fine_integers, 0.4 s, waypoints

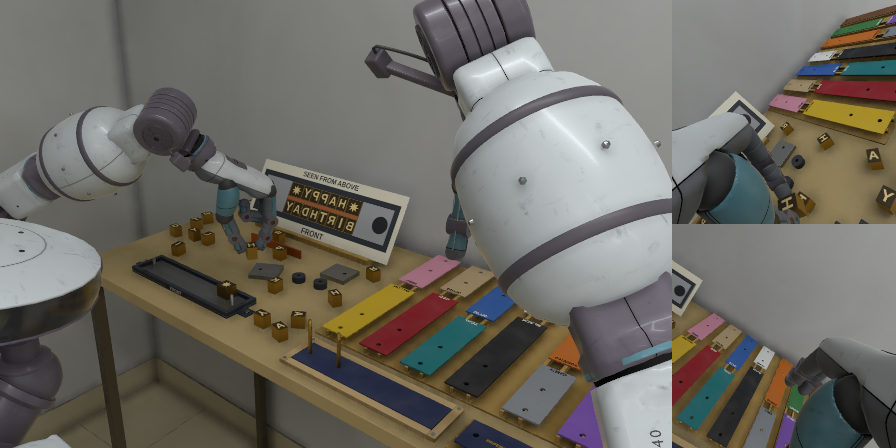R 650 -320 287, 0 0 -100, 100 0 0, 119, tips 21 -14 152, 30 130 154, 6 130 155. L 714 151 107, 3 -1 -100, -88 47 -3, 3, tips 21 -41 153, 24 -74 154, 9 -55 79. Base. Camera 25 -617 562, 71 59 -38, 64 -77 1
65033,-32003,28666,22209,22212,17,11900,2127,-1357,15191,2995,12956,15361,573,13024,15452,71394,15083,10718,-16086,26696,-392,333,2136,-4053,15254,2395,-7354,15447,860,-5497,7938,0,0,0

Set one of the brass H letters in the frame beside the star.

65057,-32028,28654,22211,22209,1,11900,2124,-1353,15192,2996,12954,15362,572,13022,15453,68907,20329,11480,-6934,30614,-596,7,2227,-5025,14985,2570,-6444,15160,856,-5450,7957,-7,3,1
